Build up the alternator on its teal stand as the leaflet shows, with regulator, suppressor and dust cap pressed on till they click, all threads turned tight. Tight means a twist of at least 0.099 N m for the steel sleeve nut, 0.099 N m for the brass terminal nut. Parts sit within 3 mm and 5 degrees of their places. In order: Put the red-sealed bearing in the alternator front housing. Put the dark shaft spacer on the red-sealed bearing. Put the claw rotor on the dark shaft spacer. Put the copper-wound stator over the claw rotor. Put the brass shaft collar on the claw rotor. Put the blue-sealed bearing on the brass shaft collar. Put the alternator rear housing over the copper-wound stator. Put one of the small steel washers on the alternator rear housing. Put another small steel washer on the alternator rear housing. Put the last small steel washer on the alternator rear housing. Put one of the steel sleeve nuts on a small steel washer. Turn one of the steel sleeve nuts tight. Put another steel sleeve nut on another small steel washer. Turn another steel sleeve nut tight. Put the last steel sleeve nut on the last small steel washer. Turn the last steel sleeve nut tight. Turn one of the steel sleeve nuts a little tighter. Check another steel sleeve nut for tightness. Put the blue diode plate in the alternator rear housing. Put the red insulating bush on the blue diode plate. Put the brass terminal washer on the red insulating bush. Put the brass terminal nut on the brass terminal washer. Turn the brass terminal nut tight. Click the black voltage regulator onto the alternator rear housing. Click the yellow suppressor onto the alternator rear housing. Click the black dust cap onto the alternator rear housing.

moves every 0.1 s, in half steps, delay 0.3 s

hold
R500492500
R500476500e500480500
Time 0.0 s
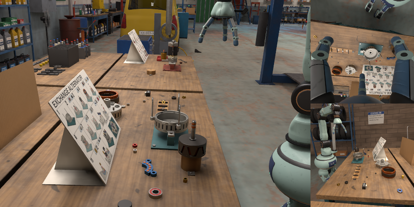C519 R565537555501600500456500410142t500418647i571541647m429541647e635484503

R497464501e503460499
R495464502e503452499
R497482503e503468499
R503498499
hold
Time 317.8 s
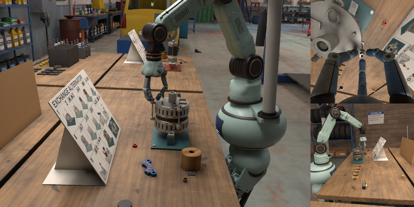C519 R497592532500600500400500508024t500480646i517510646m483510646e564489573

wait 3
R500482500500490500500t500487500i511506500m489506500
R501464498500476500500t500475500i521512500m478512500
R502448496500464500500t500467500i529517500m470517500
R500446489500454500500t500474500i525515500m475514500
R502468466500446500500t500485500
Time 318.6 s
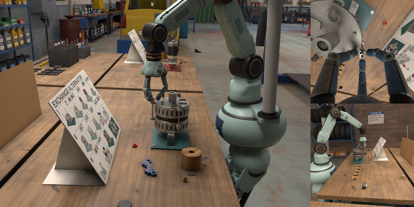C519 R497591532500600500400500506029t500477646i519511646m481511646e564489573

R502496440500442500500
R501518422500440500500i502501500
R501528416500440500500
R502532414500440500500
R503532412499440502500
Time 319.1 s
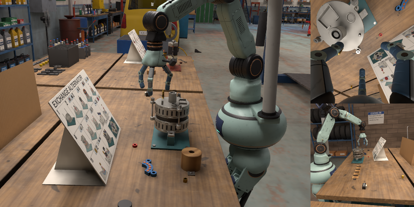C519 R498582525500600500407500462100t500442647i550529647m450529647e565489571

R503534412499440502500
R503534412500440500500
R502534414498440499500
R502532414497440501500
R501534416499440502500
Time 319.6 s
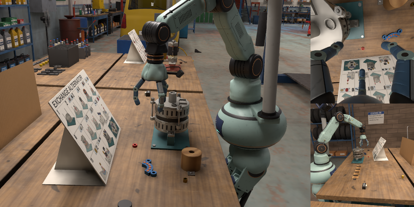C519 R498590501500600500442500418101t500441647i551529647m449529646e559498557

R502538418500440500500
R501544426498440499500
R500550439497440501500
R502560451499440502500
R503568462499440502500
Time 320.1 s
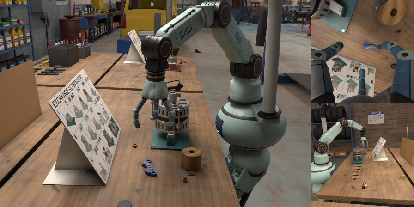C519 R499600478500600501496501400101t500441647i551529647m449529646e554513541

R499566476497448501500
R499562487497454501500
R500548496500466500500
R500534500500478500500
R498518499499488502500
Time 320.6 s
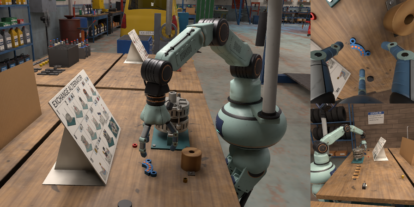C519 R499616466500600500548500412101t500441647i551529647m449529646e551527531

hold
hold
hold
hold
hold
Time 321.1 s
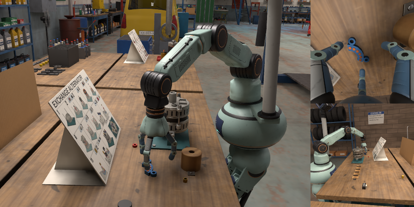C519 R499624465500600500564500424101t500441647i551529647m449529646e550531530

hold
R502516501500496500500
R502532501500494500500
R502536501500494500500
R501528503500494500500
R501516503
hold
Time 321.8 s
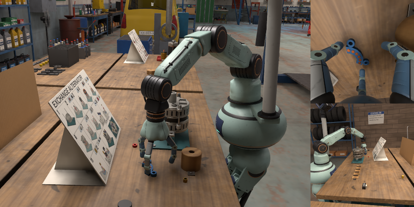C519 R499628466500600500566500425101t500441647i551529647m449529646e550532529

hold
Rt500506500i496498500m505497500
hold
Ri496498500m505497500
Ri496497500m505497500
Rt500496500i496497500m501500500
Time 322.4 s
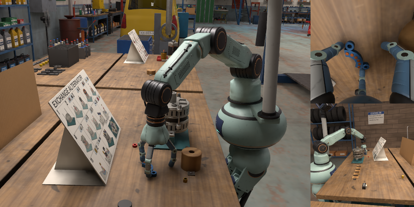C519 R500631466500600500568500427096t500444647i549528647m452528646e549534529

Ri496497500
Ri496498500m499500500
Ri496498500
Ri496498500
Ri496498500
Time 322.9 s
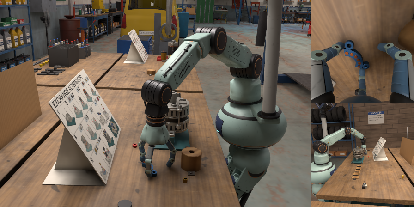C519 R500631466500600500568500427091t500443647i543525647m454527646e550534529

Ri496498500
Ri496498500
Ri496497500
Ri496497500
Ri495497500
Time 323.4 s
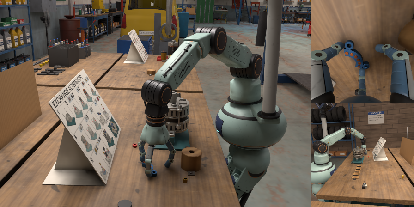C519 R500631466500600500568500427087t500443647i538522647m454527646e549534529

Ri495498500
Ri495498500
Ri495497500
Ri495497500
Ri495497500
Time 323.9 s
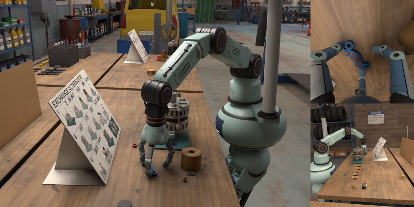C519 R500631466500600500568500427082t500443647i531518647m454527646e549534529

Ri495497500
Ri495497500
Ri495497500
Ri495497500
Ri495497500
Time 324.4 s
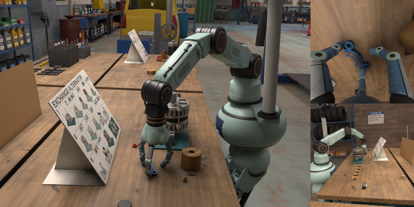C519 R500631466500600500568500427077t500443647i524514647m454527646e549534529

Ri495497500
Ri495497500
Ri495497500
Ri495497500
Ri495497500
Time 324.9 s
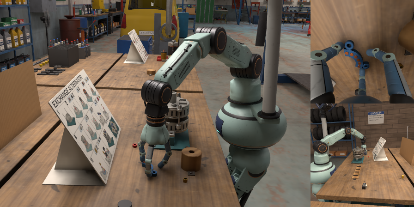C519 R500631466500600500568500427071t500443647i517510647m454527646e549534529

Ri495497499
Ri495497499
Ri495497500
hold
Rt500502500m501500500
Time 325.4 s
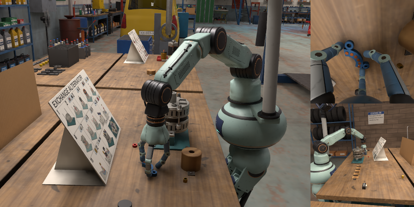C519 R500631466500600500568500427065t500443647i509506647m454527646e549534529

Rt500506500i496498497m506497500
Ri498499500m504497500
Rt500501500m500499500
Rt500503500i497498499m504497500
Rt500507500i493496495m509494500
Rm509494499
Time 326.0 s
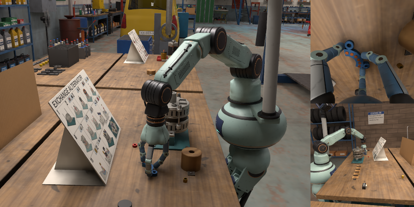C519 R500631466500600500568500427058t500446647i504503646m456526647e549534529

Rt500508499i493496496m509493499
hold
hold
hold
hold
hold
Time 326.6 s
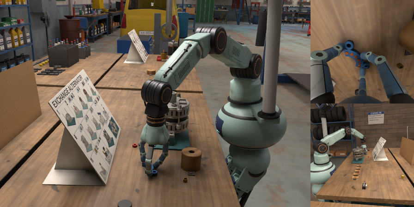C519 R500631466500600500568500427055t500447647i502502646m457526647e550534529

hold
R500484500500514500500
R500468500500530500500
R501450503500548500500
R501438507500560500500
R502434512500568500500
R502434516498572499500i495497497m508492499
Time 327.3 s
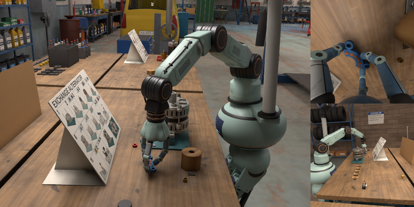C519 R500627466500600500556500417055t500447646i502502646m457526647e550532529

R503438523498574499500
R503442529500574500500
R502446536501574498500
R502450540501572498500
R504454547500574500500
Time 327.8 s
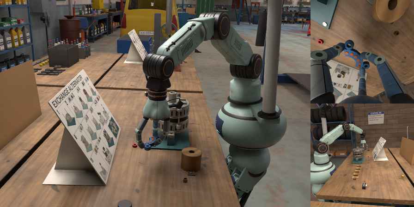C519 R500609470499600499493499400055t500447646i502502646m457526647e553521535

R506458553500574500500
R505462559501572498500
R504464563501572498500
R506468568501574498500
R507468570503574499500
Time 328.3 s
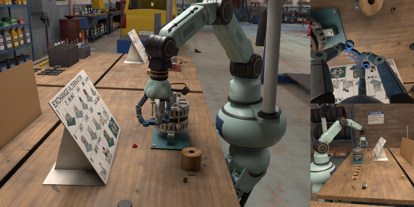C519 R501597483499600500431499427055t500447646i502502646m457525647e556508544

R507468570503572499500
R505470570500572500500
R505470570500574500500
R507468570501574498500
R507468570501574498500
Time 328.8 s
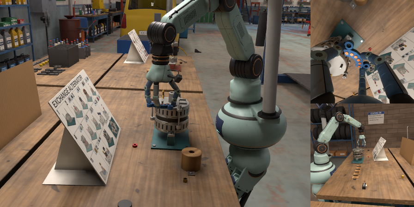C519 R503588501500600500401500487055t500447646i502502646m457525647e561496557

R505470570503574499500
R505470570503574499500
R507472566501572498500
R506484557500566500500
R505498544500560500500
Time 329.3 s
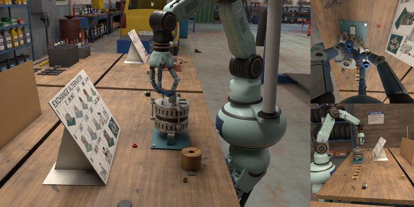C519 R504580520500600501416500554055t500447646i502502646m457525647e568488570

R503512523501546498500
R499518508503532499500i496497498
R499514502503518499500
R500504500
hold
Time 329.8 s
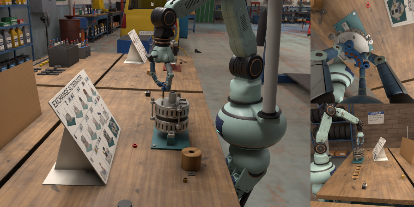C519 R505579532501600500456500590055t500447646i502502646m457525647e573484577

hold
hold
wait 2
R502510501
R502522501501498503500
R502524501
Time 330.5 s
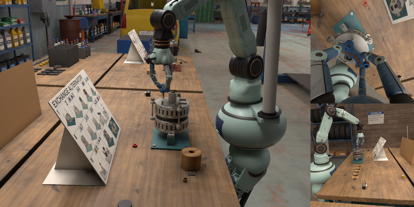C519 R505580532501600501460500592055t500447646i503502646m457525647e572484576

R500518500
R500510500
hold
hold
hold
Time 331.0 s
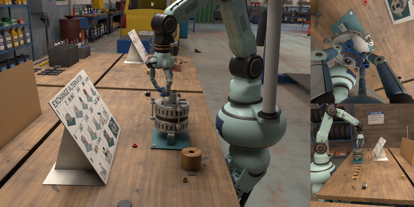C519 R506584532500600502460499591055t500446646i503501646m457525647e571485576

hold
R500510500
R500522500
R500522500
R500516500
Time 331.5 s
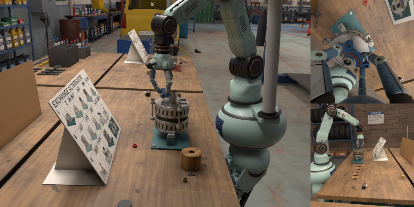C519 R506585532500600502460499591055t500446646i503501646m457525647e571485576

R500508500
R500504500
hold
hold
hold
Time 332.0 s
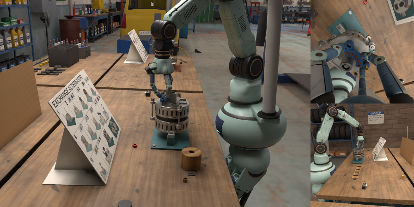C519 R505589532500600502460499591055t500446646i503501646m457525647e569486575

hold
R502502501
R500512500
R500520500
R500516500
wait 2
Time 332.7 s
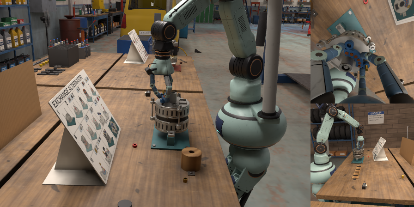C519 R506591532500600502460499592055t500446646i503501646m457525647e569486574

hold
hold
hold
hold
hold
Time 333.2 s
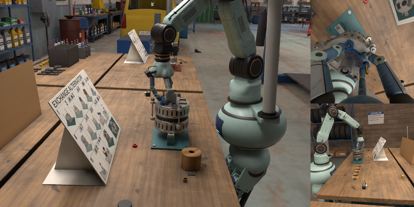C519 R506593532500600502460499592055t500447646i503501646m457525647e568486574

R500502500t500506500i497499498m506494499
Rt500502500i499500499m502498500
R500500500t500499500i501500500m499501500
R499490502t500498500i501500500
R502476501t500499500i501500500m499500500
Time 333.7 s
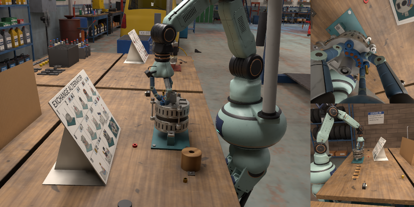C519 R506593532500600501460499591055t500447646i503502646m457526646e568486574

R506460501
R509452499t500502500i507504500m502498500
R509460499t500505500i517510500m505497500
R504474500t500508500i526515500m507496500
Rt500509500i526515500m507496500
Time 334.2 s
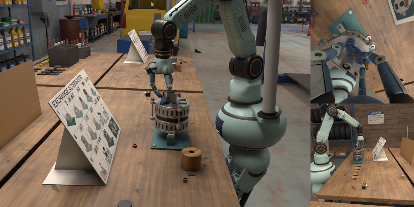C519 R506588532500600501460499591059t500445646i504502646m455526647e570485575

Rt500509500
R500500500
hold
R500498500
R500484500
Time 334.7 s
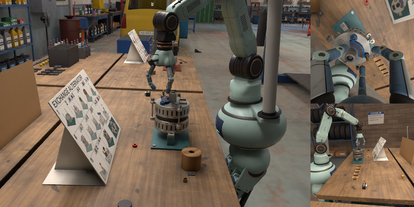C519 R507582532500600502460499591067t500455646i532518646m463522647e573484577

R500470500
R500466500
R500470500
R500482500
hold
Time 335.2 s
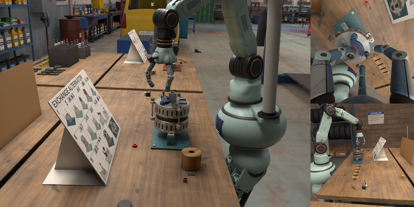C519 R507578532500600502460499591067t500458646i536520646m464521647e574483577

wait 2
Rt500498501i502501501m498501501
Rt500488503i510506503m490505503
Rt500474503i523513503m478513503
Rt500469500i527516500m471517499
Rt500474497i525514497m476514497
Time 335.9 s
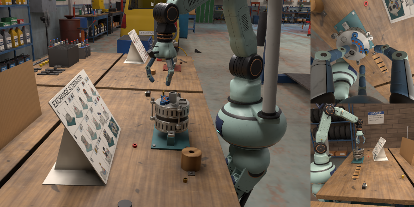C519 R507574532500600502460499591068t500458647i536521646m463521647e575483578

hold
Rt500493498i507504498
hold
hold
hold
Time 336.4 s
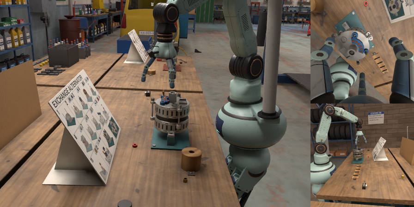C519 R507574532500600502460499591142t500421647i569539647m431540647e575483578

R495502496t500513501i490494500m510494500
R491504490500498500500t500513500
R485506485500496500500t500511499i490495499m509495499
R484508482500494500500t500506499i491495499m508495499
R480510481500494500500t500505500i490495500m509495500
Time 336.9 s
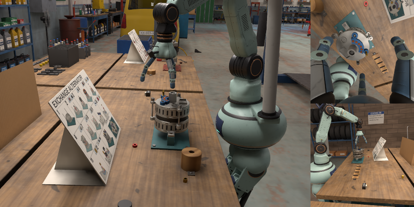C519 R507574531500600502460499591141t500421647i568539647m432539647e575483578

R477510477500494500500t500505500i489494500m510494500
R472512473498492499500t500506500i489494500m510494500
R471512470498492499500t500507500i489494500m510494500
R468514467500492500500t500508500i489494499m510494500
R468514467499492502500t500509500i490494494m510494496
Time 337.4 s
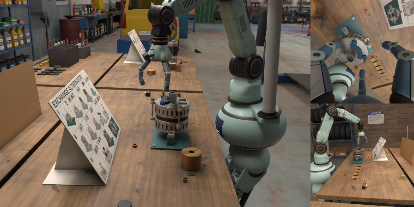C519 R502576527500600502455499589106t500436647i551530647m448530647e569486573

R468514467499490502500t500509500i490494491m510494492
R468514467500490500500t500509500i489493488m512493487
R468516469500492500500t500511496i490494492m510494490
R468520469497492501500t500512492i491495495m510495494
R471524470497490501500t500512489i493496498m508496498
